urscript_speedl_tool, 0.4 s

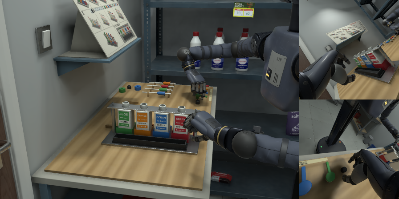R 240 557 1528, 0 100 0, 54 0 -84, 29, tips 15 17 125, 15 77 125, 6 44 74, -10 40 66, -21 39 60. L 129 461 936, -48 64 60, 40 77 -50, 24, tips 15 -20 124, 15 -74 126, 7 -43 74, -10 -40 66, -22 -39 60. Base. Camera 610, 0 35 94, 100 1 0

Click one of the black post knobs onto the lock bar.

speedl(in_tool([0.000, -0.002, 0.038, 0.00, 0.00, 0.00]), a=5) # right
rq_move(200) # right
set_thumb([0.000, 0.015, 0.000]) # right
set_index([0.000, -0.011, -0.001]) # right
set_middle([0.000, 0.000, 0.000]) # right
set_ring([0.000, 0.000, 0.000]) # right
set_little([0.000, 0.000, 0.000]) # right
speedl(in_tool([0.000, 0.000, 0.000, 0.00, 0.00, 0.00]), a=5) # left
rq_move(192) # left
set_thumb([0.000, 0.000, 0.000]) # left
set_index([0.000, 0.000, 0.000]) # left
set_middle([0.000, 0.000, 0.000]) # left
set_ring([0.000, 0.000, 0.000]) # left
set_little([0.000, 0.000, 0.000]) # left
set_base([0.000, 0.000, 0.000])
